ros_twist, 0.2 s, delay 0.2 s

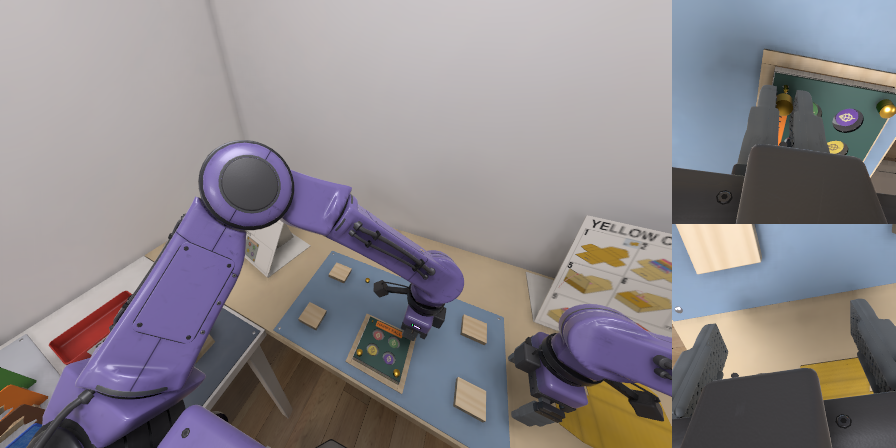R 386 -249 72, 0 0 -100, 100 -9 0, 94. L 423 -37 59, 0 0 -100, -100 10 0, 13. Base. Camera 129 32 591, 71 29 -64, 38 -92 0

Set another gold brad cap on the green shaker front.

right_twist: {linear: {x: 0.000, y: 0.000, z: 0.000}, angular: {x: 0.00, y: 0.00, z: 0.00}}
right_gripper: {position: 0.094}
left_twist: {linear: {x: 0.000, y: 0.000, z: 0.000}, angular: {x: 0.00, y: 0.00, z: 0.00}}
left_gripper: {position: 0.000}
cmd_vel: {linear: {x: 0.000, y: 0.000}, angular: {z: 0.00}}
